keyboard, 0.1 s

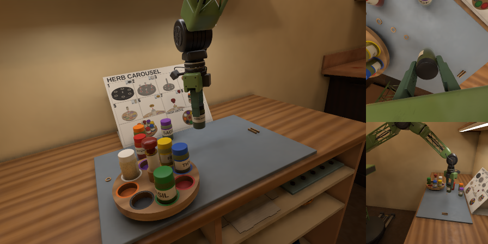R 27 233 615, 0 100 1, 32 -1 95, 43. Base. Camera 372, -4 39 92, 99 11 0

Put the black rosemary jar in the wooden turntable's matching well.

> a10 r9 s19 x6
